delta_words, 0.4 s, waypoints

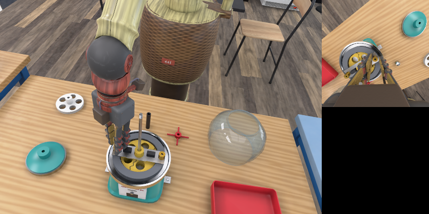R -73 536 360, 0 100 0, -78 0 63, 24. Base. Camera 1422, 7 73 68, 100 -9 0

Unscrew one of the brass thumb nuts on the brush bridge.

R right 0 tipaway 0 close 15 B500500500
